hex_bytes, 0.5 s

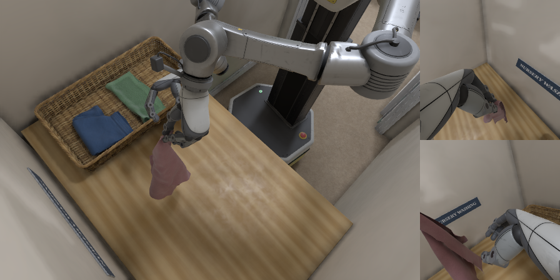R -88 803 486, 0 53 -85, -100 0 0, 35, tips 14 25 134, 25 76 136, 7 76 136, -11 77 131. L -58 649 342, -51 86 5, -43 -30 85, 0, tips 17 -40 136, 24 -54 135, 6 -52 136, -11 -51 131. Base. Camera 1089, 5 89 46, 100 -6 0

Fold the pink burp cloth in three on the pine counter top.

80A7F47F57D9800821A998008008008008008008008008008008008008028057F982A8007AFFFF800800800800800800800800800800800800800800800
